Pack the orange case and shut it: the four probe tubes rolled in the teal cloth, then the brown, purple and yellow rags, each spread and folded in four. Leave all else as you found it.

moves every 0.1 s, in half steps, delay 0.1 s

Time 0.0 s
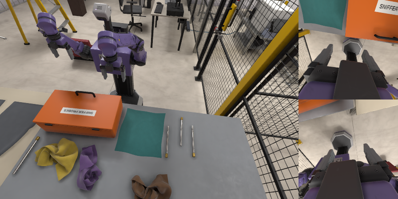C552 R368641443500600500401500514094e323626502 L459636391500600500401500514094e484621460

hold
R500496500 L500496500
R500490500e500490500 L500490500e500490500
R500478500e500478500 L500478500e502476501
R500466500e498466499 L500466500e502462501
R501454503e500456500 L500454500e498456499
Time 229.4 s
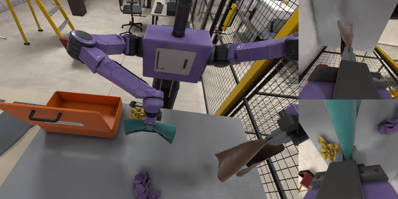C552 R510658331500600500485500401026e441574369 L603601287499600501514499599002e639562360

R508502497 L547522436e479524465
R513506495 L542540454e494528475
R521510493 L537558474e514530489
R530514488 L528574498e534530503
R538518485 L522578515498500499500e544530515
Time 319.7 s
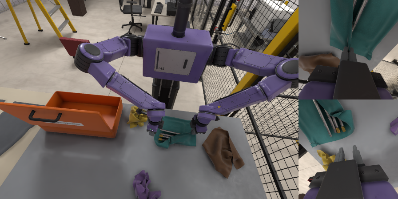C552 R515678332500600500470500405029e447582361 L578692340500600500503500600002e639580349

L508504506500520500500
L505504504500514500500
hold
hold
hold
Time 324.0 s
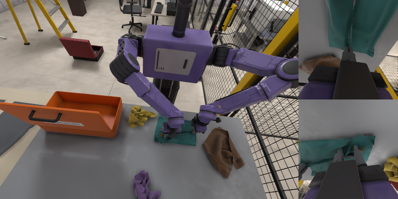C552 R540698335500600500400500496035e483584353 L579693341500600500513500599002e640581349

hold
hold
R500500500500502500500
hold
hold
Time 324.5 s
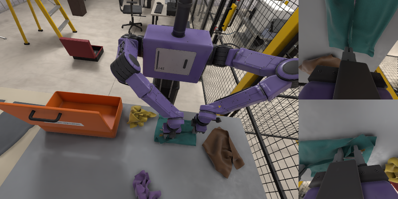C552 R540699335500600500400500497035e483585353 L579693341500600500513500599002e640581349

R500500500500500500490
R500500500500500500490
R499500502500500500490
R499500502500500500490
R500500500500500500490
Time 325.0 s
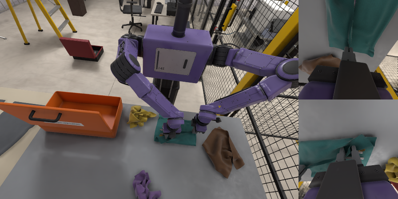C552 R540699335500600500400500497014e483585353 L579693341500600500513500599002e640581349

R500500500500500500493
R500500500500500500493
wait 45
R499496502
R497492501
R496486503
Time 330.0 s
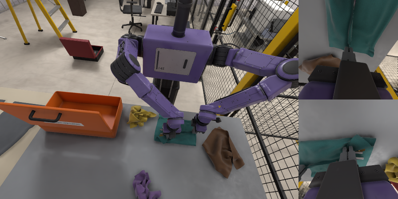C552 R540699335500600500400500497006e483585353 L579693341500600500513500599002e640581349

R496480505
R492472512e484480506
R491470518500502500500
R487476527500506500500
R482486532500510500500
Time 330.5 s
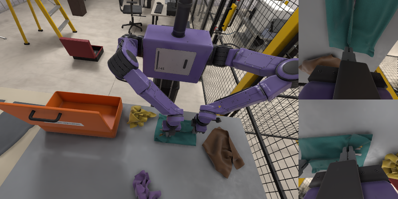C552 R539694337500600500400500497006e481581354 L579693341500600500513500599002e640581349

R482494532500510500500
R487500527500508500500
R492500521503506499500
R494502513502504501500
hold
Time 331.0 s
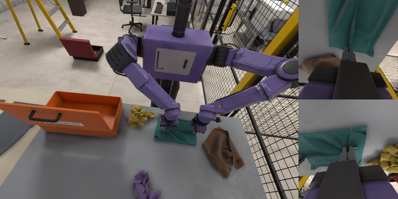C552 R536692343500600500400500504006e480576356 L579693341500600500513500599002e640581349

hold
R499500502500500500500
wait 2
R499500502 L502500501
R500502504 L501502503
R500504509 L500506504
